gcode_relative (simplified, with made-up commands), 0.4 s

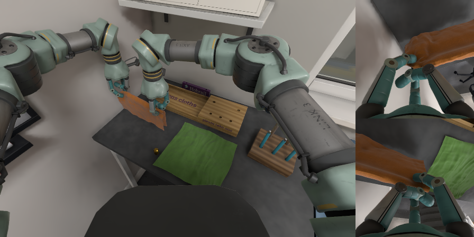R 545 72 136, 0 0 -100, -70 -72 0, 13, tips 0 28 101, 5 0 144, -10 5 147. L 650 225 136, 1 0 -100, -41 -91 0, 14, tips 0 -28 101, 6 -1 144, -10 -5 147. Base. Head -1 47. Camera 107 1 566, 67 -1 -74, -1 -100 0

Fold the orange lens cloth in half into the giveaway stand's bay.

T1 G91 G1 X-1.7 Y1.5 Z12.5 A-0.2 B0.0 C4.5 S0.0
T1 M100 (thumb) 0.0 1.1 0.9
T2 G91 G1 X-0.7 Y1.2 Z12.9 A-0.1 B0.1 C-4.7 S0.0
